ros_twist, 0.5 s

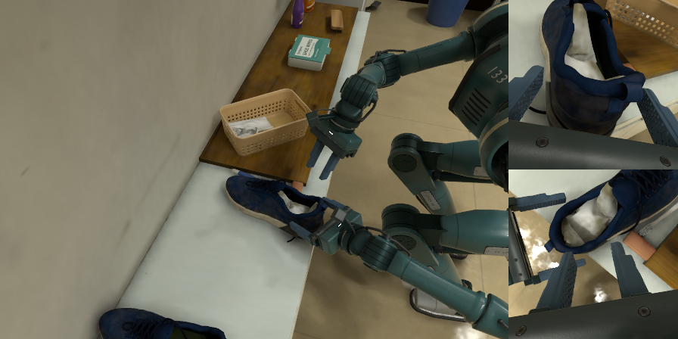R 430 194 166, 24 30 -92, 78 -62 0, 37. L 423 253 63, 76 -54 -36, -55 -83 9, 100. Camera 389 842 842, 20 -65 -73, -95 -30 0

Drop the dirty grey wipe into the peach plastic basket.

right_twist: {linear: {x: 0.027, y: 0.036, z: -0.020}, angular: {x: 0.06, y: -0.03, z: 0.51}}
right_gripper: {position: 0.037}
left_twist: {linear: {x: 0.015, y: -0.017, z: -0.012}, angular: {x: 0.16, y: 0.08, z: 0.38}}
left_gripper: {position: 0.100}
